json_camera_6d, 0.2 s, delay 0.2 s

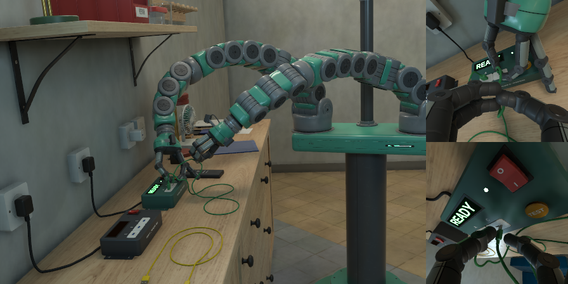R -130 114 1438, 16 91 -39, 84 9 54, 53, tips 0 -9 146, 12 104 127, -12 16 146. L -58 55 1419, -73 68 8, 33 25 91, 0, tips 0 7 130, 12 -3 130, -12 -2 132. Camera 1279, -8 -97 -22
{"right": {"position": [-0.130, 0.114, 1.438], "rotation": [-0.524, 0.415, 0.744, 0.837, 0.087, 0.541], "gripper": 0.053, "thumb": [0.000, -0.009, 0.146], "index": [0.012, 0.104, 0.127], "middle": [-0.012, 0.016, 0.146]}, "left": {"position": [-0.058, 0.055, 1.419], "rotation": [-0.595, -0.694, 0.405, 0.331, 0.248, 0.910], "gripper": 0.000, "thumb": [0.000, 0.007, 0.130], "index": [0.012, -0.003, 0.130], "middle": [-0.012, -0.002, 0.132]}}

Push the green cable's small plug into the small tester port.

{"right": {"position": [-0.129, 0.114, 1.438], "rotation": [-0.523, 0.415, 0.744, 0.837, 0.085, 0.541], "gripper": 0.049, "thumb": [0.000, -0.010, 0.146], "index": [0.012, 0.104, 0.127], "middle": [-0.012, 0.009, 0.146]}, "left": {"position": [-0.058, 0.055, 1.419], "rotation": [-0.595, -0.694, 0.405, 0.331, 0.248, 0.910], "gripper": 0.000, "thumb": [0.000, 0.005, 0.128], "index": [0.012, -0.002, 0.129], "middle": [-0.012, 0.002, 0.129]}}
